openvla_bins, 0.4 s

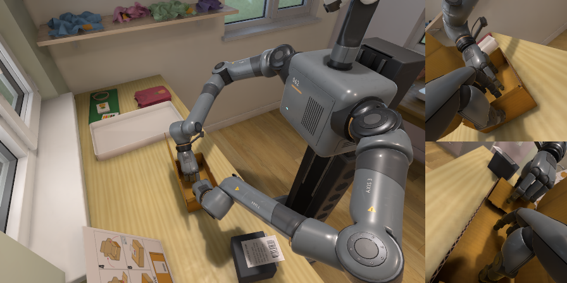R -83 159 950, 2 73 68, 29 65 -70, 54, tips 17 -1 124, 28 95 125, 6 44 74, -13 41 65. L -28 215 832, -6 61 79, 43 73 -53, 10, tips 17 -30 123, 25 -67 125, 6 -44 70, -13 -41 62. Base. Camera 783, -2 -73 -69

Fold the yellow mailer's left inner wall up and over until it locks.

128 128 128 128 128 128 146 128 128 128 128 128 128 128 128 128 128 128 128 128 131 130 115 133 123 0 128 128 128 128 129 128 128 128 128 128 128 128 128 128 128
